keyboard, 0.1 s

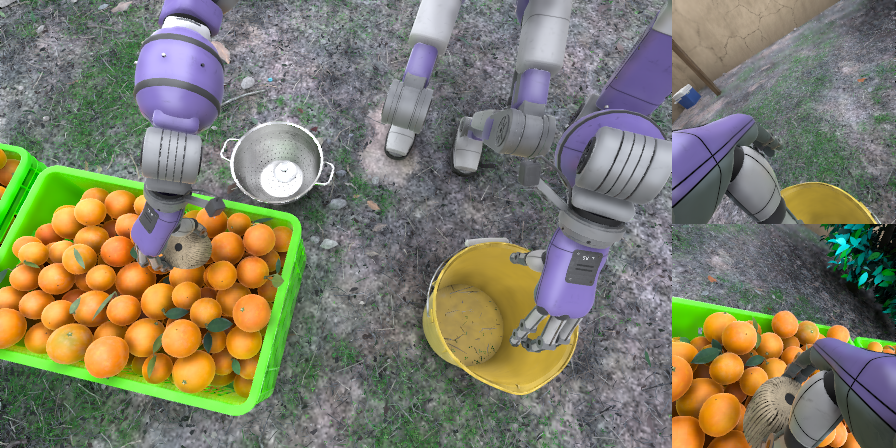R -265 675 194, 11 99 6, -75 12 -65, 65, tips 15 10 125, 22 89 126, 4 90 126, -12 84 122. L 262 553 86, -7 100 -4, 12 5 99, 96, tips 15 12 123, 21 -106 124, 4 -106 125, -13 -107 122. Camera 1029, 1 94 33, 100 -1 0

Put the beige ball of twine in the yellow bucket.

R> d21 r5 s5 e2 l3 x14 L> a4 w5 k1 j2
